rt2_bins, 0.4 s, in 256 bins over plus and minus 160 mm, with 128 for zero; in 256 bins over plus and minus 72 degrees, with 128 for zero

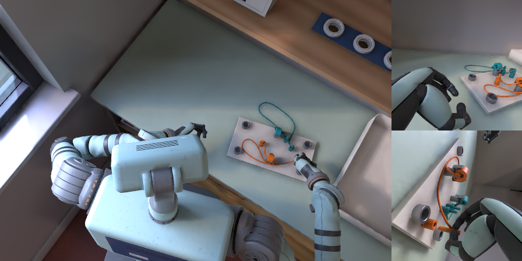R 382 -368 68, 67 -25 -70, 39 92 5, 0, tips 15 30 90, 16 45 92, 6 37 55. L 344 -27 77, -9 -78 -62, -99 11 0, 8, tips 15 -25 90, 15 -54 92, 6 -36 62. Base. Camera -49 -103 1342, 32 8 -95, 27 -96 1

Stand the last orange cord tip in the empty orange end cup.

0 128 129 124 130 129 128 255 128 128 128 128 128 128 128 128 128 128 128 128 128 128 128 231 128 128 128 128 128 128 128 128 128 128 128 128
